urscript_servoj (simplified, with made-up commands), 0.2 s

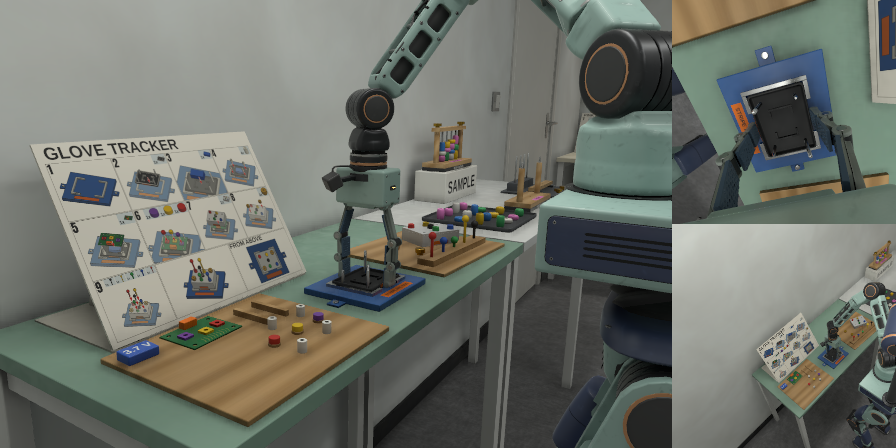R joints 40 48 46 123 -62 37 -39, 424 -10 853, 0 1 -100, 100 -1 0, 79. Torso joints 404. Base. Camera -53 812 1147, 54 -82 -22, -83 -55 1
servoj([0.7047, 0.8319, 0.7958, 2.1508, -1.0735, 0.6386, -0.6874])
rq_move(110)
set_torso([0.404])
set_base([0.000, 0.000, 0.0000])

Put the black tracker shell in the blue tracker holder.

rq_move(83)
